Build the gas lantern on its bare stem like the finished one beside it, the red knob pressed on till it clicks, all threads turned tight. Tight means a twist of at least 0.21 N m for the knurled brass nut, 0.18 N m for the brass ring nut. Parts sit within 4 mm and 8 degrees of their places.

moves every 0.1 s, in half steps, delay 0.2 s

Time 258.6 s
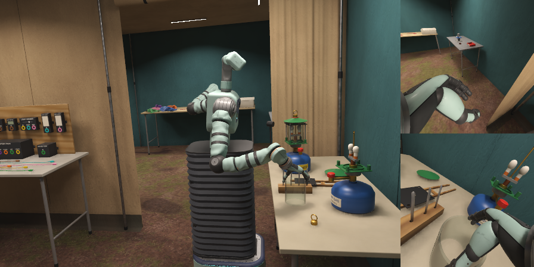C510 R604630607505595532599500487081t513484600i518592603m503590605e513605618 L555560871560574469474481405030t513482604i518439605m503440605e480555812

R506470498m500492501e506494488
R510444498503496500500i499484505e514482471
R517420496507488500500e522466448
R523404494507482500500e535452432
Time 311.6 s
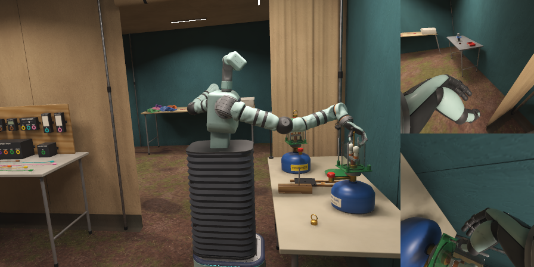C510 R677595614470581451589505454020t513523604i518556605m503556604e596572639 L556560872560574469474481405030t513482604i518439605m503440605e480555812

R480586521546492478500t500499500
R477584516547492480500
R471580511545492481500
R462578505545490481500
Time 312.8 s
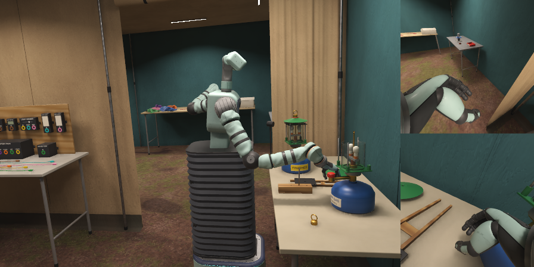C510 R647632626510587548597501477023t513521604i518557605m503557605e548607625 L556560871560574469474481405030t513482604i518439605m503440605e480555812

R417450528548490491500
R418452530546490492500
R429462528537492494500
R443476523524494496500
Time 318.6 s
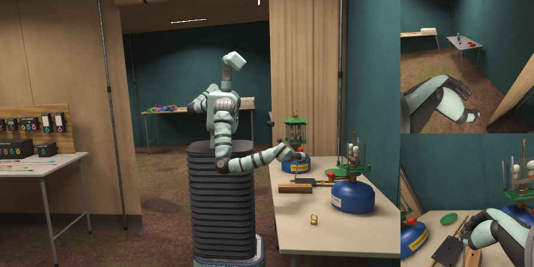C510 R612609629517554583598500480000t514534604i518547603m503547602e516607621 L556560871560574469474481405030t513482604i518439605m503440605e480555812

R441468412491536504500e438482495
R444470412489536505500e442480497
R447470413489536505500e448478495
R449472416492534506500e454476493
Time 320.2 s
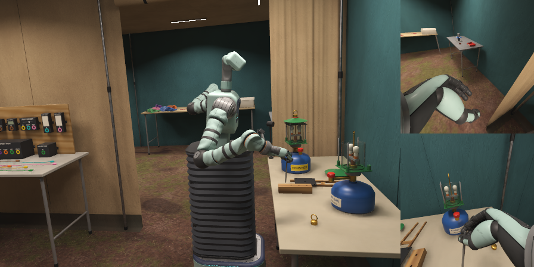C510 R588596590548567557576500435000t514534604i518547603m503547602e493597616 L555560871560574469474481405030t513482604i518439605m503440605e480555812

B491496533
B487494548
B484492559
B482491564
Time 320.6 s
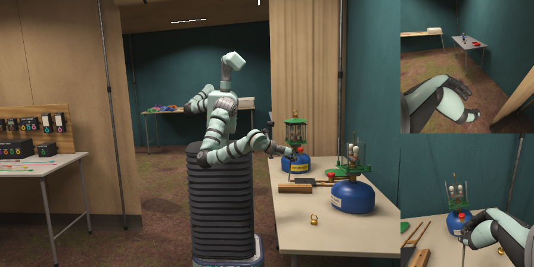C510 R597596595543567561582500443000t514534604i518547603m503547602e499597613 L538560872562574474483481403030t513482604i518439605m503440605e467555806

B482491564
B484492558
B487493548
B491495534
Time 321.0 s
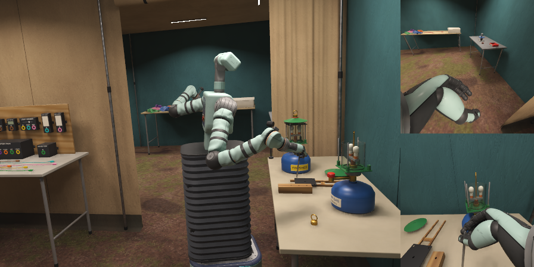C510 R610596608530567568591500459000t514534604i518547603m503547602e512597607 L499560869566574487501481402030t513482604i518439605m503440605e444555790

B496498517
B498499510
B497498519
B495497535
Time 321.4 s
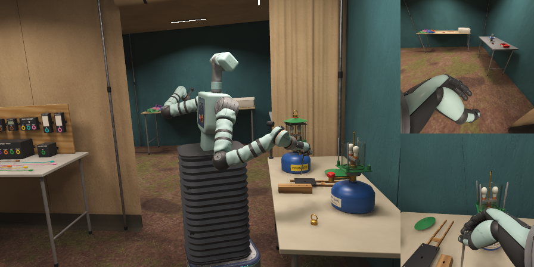C510 R616597613525567570594500466000t514534604i518547603m503547602e517597605 L486559865567574492509481402030t513482604i518439605m503440605e436555784

B492495550
B490494560
B490493564
B490494563
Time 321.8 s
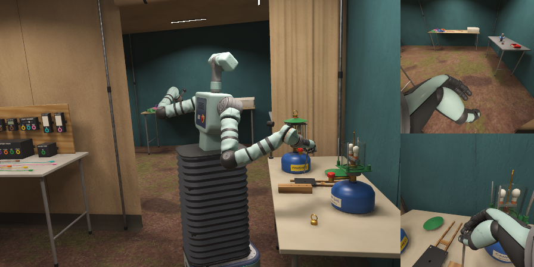C510 R626596627515567573598500480000t514534604i518547603m503547602e530597604 L462560858567574501523481404030t513482604i518439605m503440605e424555769

B491494558
B493495548
B495497534
B497499517
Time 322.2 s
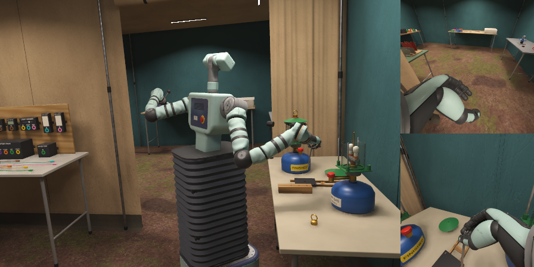C510 R636596644502567575600500497000t514534604i518547603m503547602e545597606 L434560843566574513539481410030t513482604i518439605m503440605e412555749

hold
hold
hold
hold
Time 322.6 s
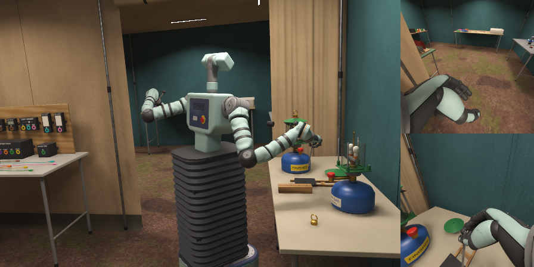C510 R637596648500567574600500500000t514534604i518547603m503547602e548597606 L429560840566574515542481411030t513482604i518439605m503440605e410555746

hold
R515488490500502500500
R531476478500504500500
R548466467500508500500
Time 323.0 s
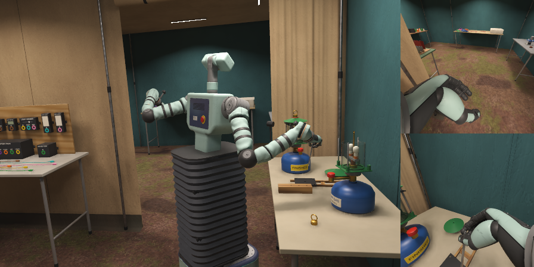C510 R638596647500567575600500500000t514534604i518547603m503547602e549596606 L429560840566574515542481411030t513482604i518439605m503440605e410555746

R561456458500512500500
R572448450500514500500e561466482
R576444445500516500500e566462486
R576442442499516498500e562458488
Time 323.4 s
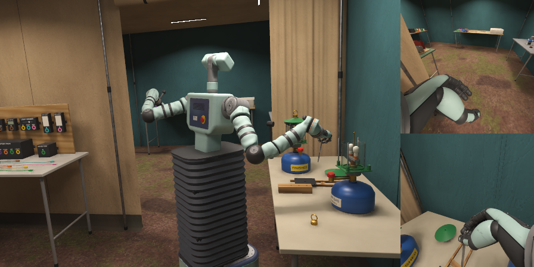C510 R651587637505566575600501492000t514534604i518547603m503547602e560590601 L429560840566574515542481411030t513482604i518439605m503440605e410555746

R575444440499518498500e562454491
R573444437498520501500e559452493
R570446432498520501500
R565450425499518498500
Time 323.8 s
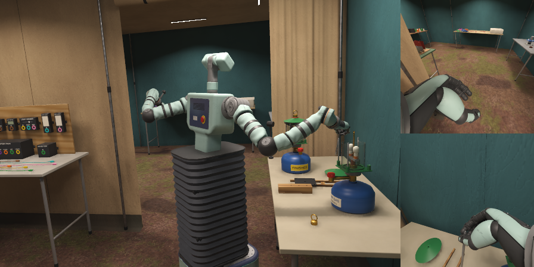C510 R668575623514567573598501480000t514534604i518547603m503547602e574579599 L429560840566574515542481411030t513482604i518439605m503440605e410555746

R558452418499518498500
R548458411499520498500
R537466403499520498500
R521476397497518500500
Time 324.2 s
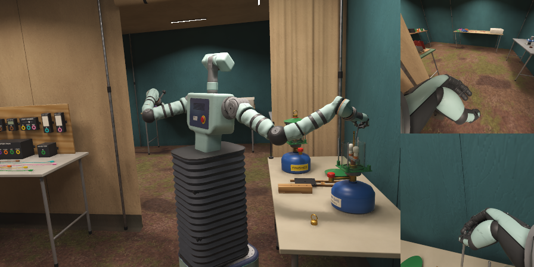C510 R681565605524566571594501467000t514534604i518547603m503547602e584567599 L429560840566574515542481411030t513482604i518439605m503440605e410555746

R505486394497518500500
R477508404497518500500
R454528420498516501500
R453540443498512501500
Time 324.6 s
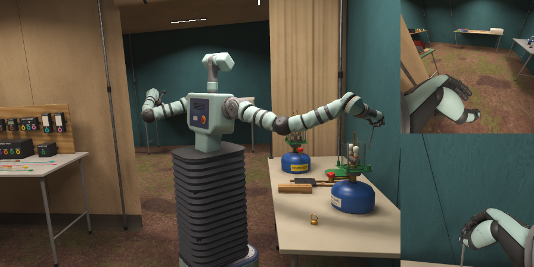C510 R682563582533566567589501455000t514534604i518547603m503547602e587559598 L430560840566574515542481411030t513482604i518439605m503440605e410555746

R462542466498508501500
R477534484
R491522494
R498510501
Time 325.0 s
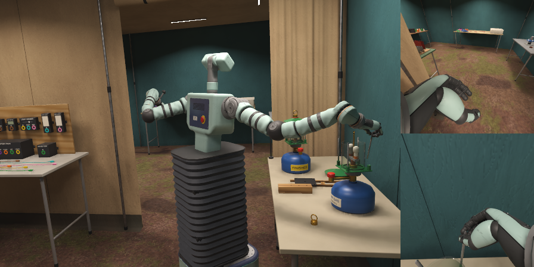C510 R674571573537567565586501450000t514534604i518547603m503547602e580564595 L429559840566574515542481411030t513482604i518439605m503440605e410555746

R500502503
hold
hold
hold
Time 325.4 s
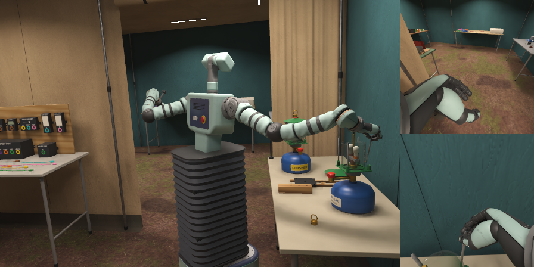C510 R674573573537567565586501450000t514534604i518547603m503547602e579565595 L429560840566574515542481411030t513482604i518439605m503440605e410555746

hold
R501496504
R502496506
R501496504
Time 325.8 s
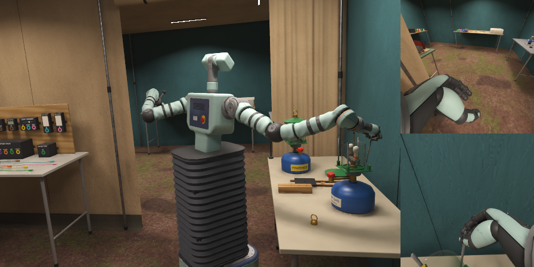C510 R674573573537567564586501450000t514534604i518547603m503547602e579565595 L429560840566574515542481411030t513482604i518439605m503440605e410555746

hold
hold
R502498499499500498500
R503500493
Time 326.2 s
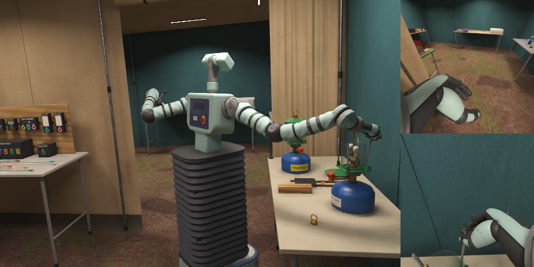C510 R674573573537567564586501450000t514534604i518547603m503547602e579565595 L429560840566574515542481411030t513482604i518439605m503440605e410555746

R503500493
R502500496
R500498497
R500498500497500500500
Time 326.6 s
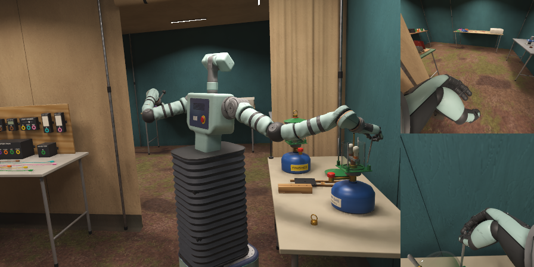C510 R674574571537567564587500450000t514534604i518547603m503547602e580565595 L429560840566574515542481411030t513482604i518439605m503440605e410555746

hold
R500496503500500500500
hold
R501496502
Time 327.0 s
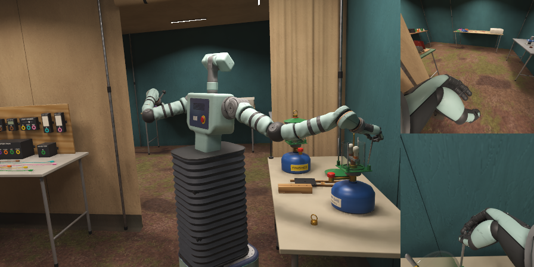C510 R674574571537567564587500450000t514534604i518547603m503547602e580565595 L429560840566574515542481411030t513482604i518439605m503440605e410555746

hold
hold
hold
R500500503
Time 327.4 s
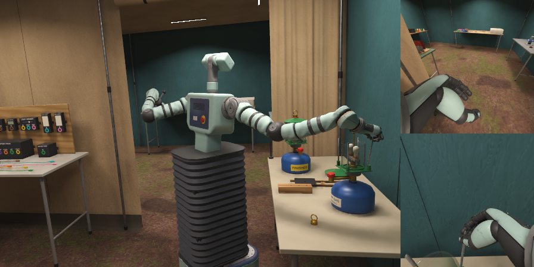C510 R674574571537567564587500450000t514534604i518547603m503547602e580565595 L429560840566574515542481411030t513482604i518439605m503440605e410555746

R498502501
R500504500
R501504502
R500506503
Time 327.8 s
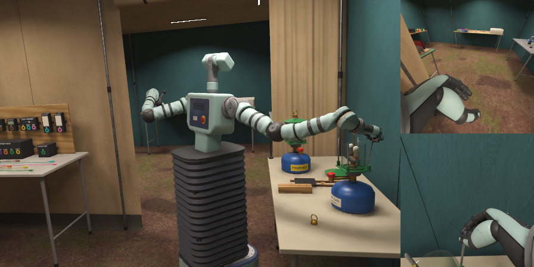C510 R674575571537567564587500450000t514534604i518547603m503547602e580565596 L429560840566574515542481411030t513482604i518439605m503440605e410555746

R500506503
R500504507494500499500
R499500513490500500500
R498500514489500498500
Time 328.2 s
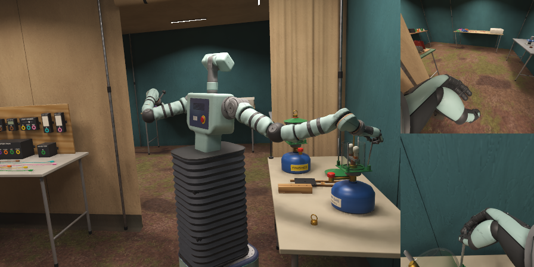C510 R674577571538568563587499450000t514535603i518547603m503547602e580566596 L429560840566574515542481411030t513482604i518439605m503440605e410555746

R498500514491500497500
R499498516491500497500
R499500516489500498500
R498502511492500499500
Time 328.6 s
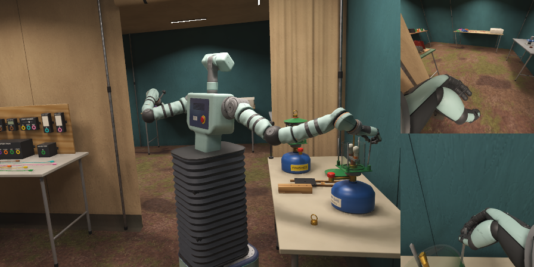C510 R673577574539572557586493450000t514535603i518547603m503547602e576570595 L429560840566574515542481411030t513482604i518439605m503440605e410555746

R500504507
R502506503
R501508502
R501508502
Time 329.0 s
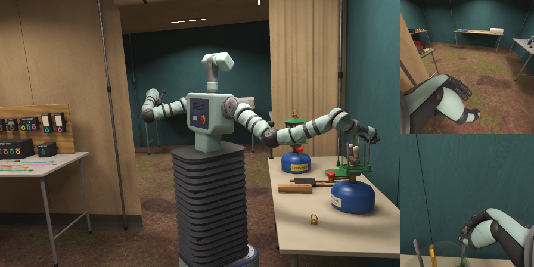C510 R673578575540574554586490450000t514535603i518547603m503547602e575572595 L429560840566574515542481411030t513482604i518439605m503440605e410555746

R501508502
R502506503
R505502507
R505498507
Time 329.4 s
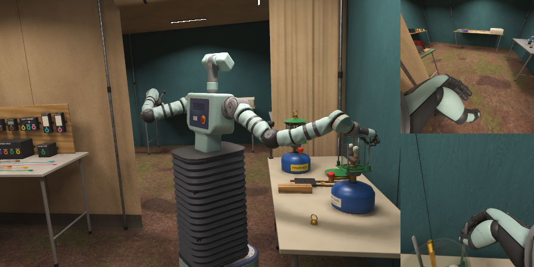C510 R673580575540574554586490450000t514535603i518547603m503547602e575573596 L429560840566574515542481411030t513482604i518439605m503440605e410555746

R503498505
hold
hold
R501492502
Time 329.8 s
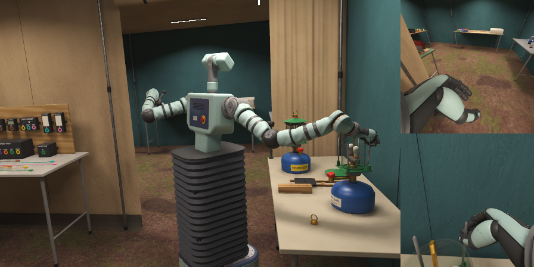C510 R674580575539574554586491450000t514535603i518547603m503547602e575573596 L429560840566574515542481411030t513482604i518439605m503440605e410555746

R501486502
R502478503
R501474504
R500474503
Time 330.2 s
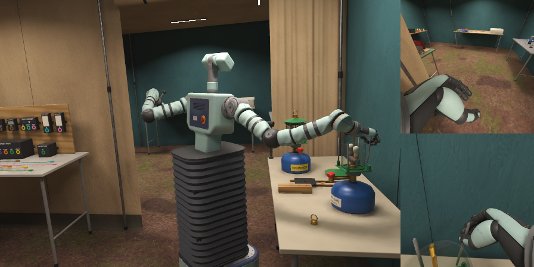C510 R674578575539574554586491450000t514535603i518547603m503547602e575572596 L429559840566574515542481411030t513482604i518439605m503440605e410555746

R500478503
R501484502
R501490502
hold
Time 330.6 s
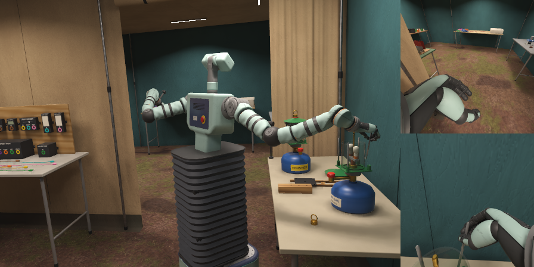C510 R674574575539574554586491450000t514535603i518547603m503547602e575570595 L429560840566574515542481411030t513482604i518439605m503440605e410555746

hold
R502500499497500500500
R501506494
R501512492497500500500
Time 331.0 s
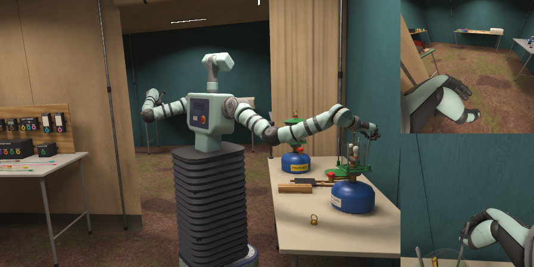C510 R674574575540574554586490450000t514535603i518547603m503547602e576569595 L429560840566574515542481411030t513482604i518439605m503440605e410555746

R504514492496500498500
R504512492
R503508493
hold
